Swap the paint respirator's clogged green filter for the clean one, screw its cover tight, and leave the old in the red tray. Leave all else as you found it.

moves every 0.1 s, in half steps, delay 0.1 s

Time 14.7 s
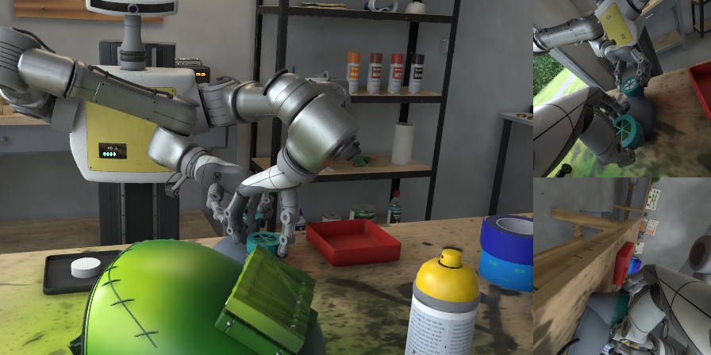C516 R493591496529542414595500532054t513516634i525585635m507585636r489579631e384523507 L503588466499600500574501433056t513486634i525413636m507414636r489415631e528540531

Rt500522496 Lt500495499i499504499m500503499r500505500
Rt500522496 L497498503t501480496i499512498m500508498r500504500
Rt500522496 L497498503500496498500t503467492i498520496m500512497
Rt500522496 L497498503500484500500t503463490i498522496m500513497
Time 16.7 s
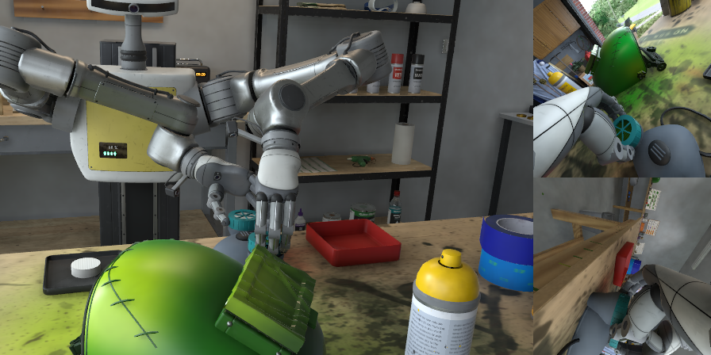C516 R493591496529542414595500532054t513515634i525585635m506585635r489579631e383523507 L503588466499600500481499598052t513483634i525416635m506416635r489423631e550519561

Rt500521496i499488498m500492498 L496496501500404498500t501471494e442486434
Rt500522496 L496496501500418498500t501471494
Rt500523496i499487498 L495496503500444498500t501472494
Rt500523496m500491498 L497492503500470498500t501472494
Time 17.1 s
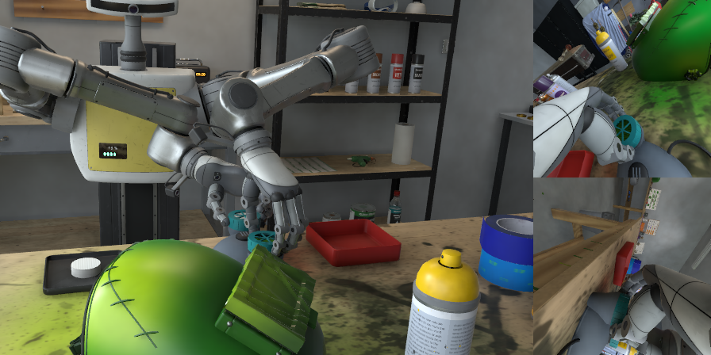C516 R493591496529542414595500532054t513515634i525585635m506585635r489579631e383523507 L503588466499600500428500570052t513484634i525416635m506416636r489423631e542517552

Rt500523496i499486498 L498478501500488498500t501472494
Rt500523496 L498468501t501472494
Rt500523496 L497468503t501472494
Rt500523496 L497474503t501473494i499516497m500509498
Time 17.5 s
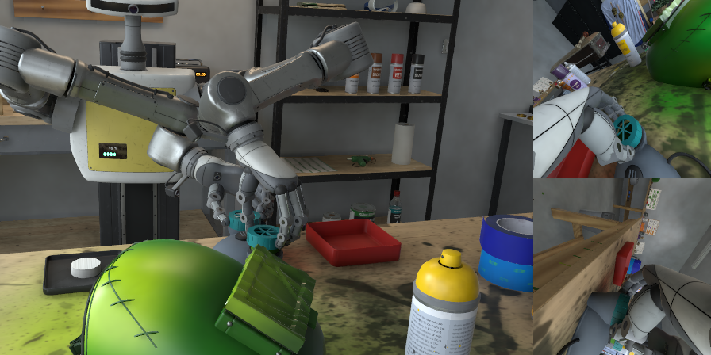C516 R493591496529542414595500532054t513516634i525585635m507585635r489579631e384523507 L503584466500600500419500559051t513483634i525416635m506417636r489423631e539515549

Rt500523496 L498484501t500474495
Rt500523496 Lt500474495
Rt500523496 Lt500474495
Rt500523496 Lt500474495m500508498
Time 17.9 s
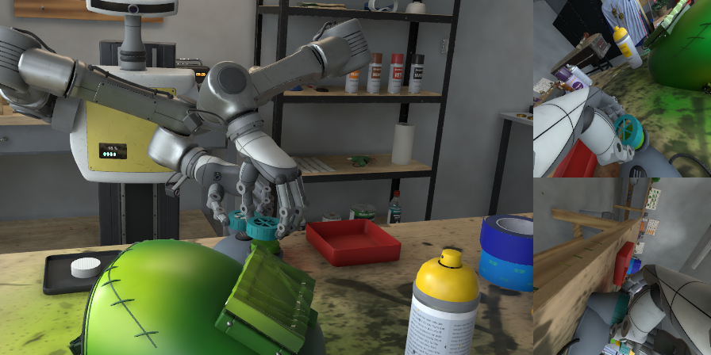C516 R493591496529542414595500532054t513516634i525585635m507585635r489579631e384523507 L503581466500600500419500559051t513484634i526416635m507417636r489423631e539514550

Rt500523496 Lt500474495i498515498
Rt500523496 Lt500474495
Rt500523496 Lt500474495
Rt500523496 L500498502t500475495
Rt500523496 Lt500475495m500509498
